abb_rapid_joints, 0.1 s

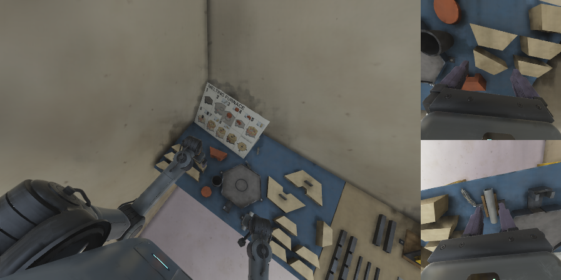R joints -20 7 -20 100 0 -79 21, 278 -150 66, 0 0 -100, -1 100 0, 36. L joints -9 1 -2 100 12 -91 -9, 380 250 132, 1 0 -100, 0 100 0, 94. Torso joints 681. Base. Camera 209 35 972, 34 24 -91, 58 -81 0
T_ROB_R: MoveAbsJ [-19.5,7.4,-20.4,99.5,0.1,-78.8,21.1], vmax, fine, tool0;
T_ROB_R: g_MoveTo 35.9;
T_ROB_L: MoveAbsJ [-8.9,0.6,-2.3,100.0,11.7,-90.8,-9.1], vmax, fine, tool0;
T_ROB_L: g_MoveTo 94.0;
Set_torso [681.4];
Set_base [0.0,0.0,0.0];

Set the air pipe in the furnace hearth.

T_ROB_R: MoveAbsJ [-19.5,7.4,-20.5,99.1,0.2,-78.4,21.2], vmax, fine, tool0;
